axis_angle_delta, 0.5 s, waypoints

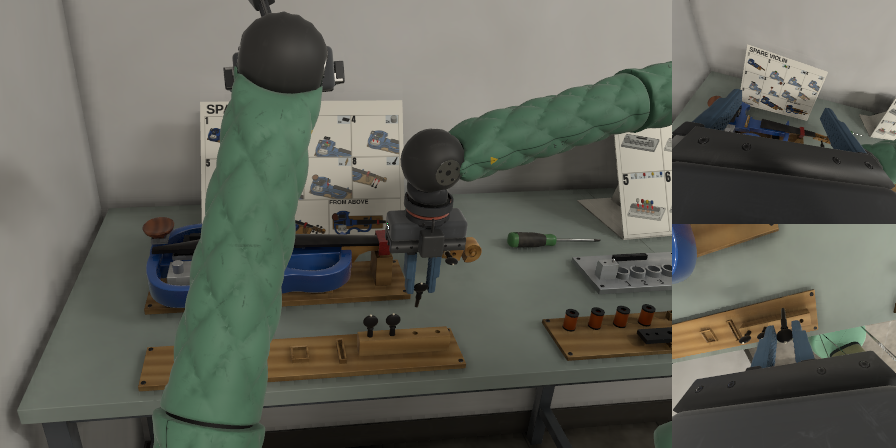R 711 115 968, 3 -1 -100, -39 -92 0, 22. L 805 291 1283, 85 -39 -36, -40 -92 6, 110. Base. Camera 76 621 1503, 77 -43 -47, -48 -88 1

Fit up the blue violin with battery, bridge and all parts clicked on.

right position: 3.4 -5.9 -1.6; rotation: -0.38 -0.92 0.00 33.9; gripper: 0.0
left position: 0.0 0.0 0.0
base: 0.0 0.0 0.0
